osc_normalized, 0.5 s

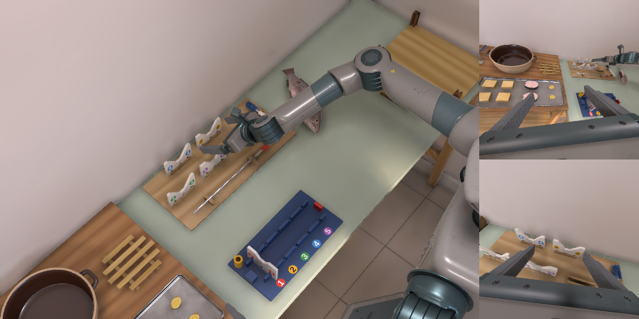R 837 -124 119, 74 -2 -67, -2 -100 0, 124. L 456 444 311, 71 -37 -60, -19 -92 35, 128. Base. Camera 158 713 1619, 32 -45 -84, -84 -54 -3

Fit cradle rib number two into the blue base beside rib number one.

[0.131, -0.098, -0.002, 0.003, -0.001, -0.138, -0.94, 0.000, 0.000, 0.000, 0.000, 0.000, 0.000, -1.00, 0.000, 0.000, 0.000]
